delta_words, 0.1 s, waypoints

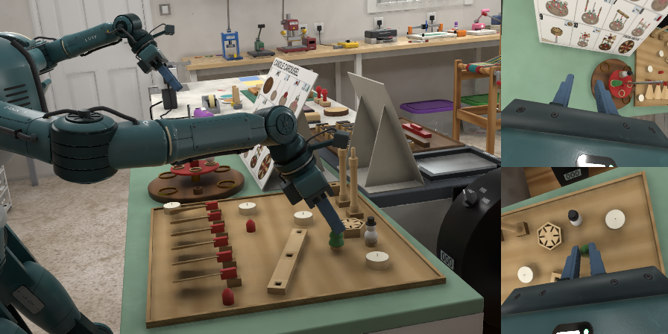R 118 390 897, 47 88 7, 14 0 -99, 17. L -221 225 1530, 57 81 -16, 1 -20 -98, 38. Base. Camera 450, -2 29 96, 100 8 0

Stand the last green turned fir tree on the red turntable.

R left 29 up 34 away 39 ccw 1 close 9 L up 1 near 1 tipaway 0 B501499500
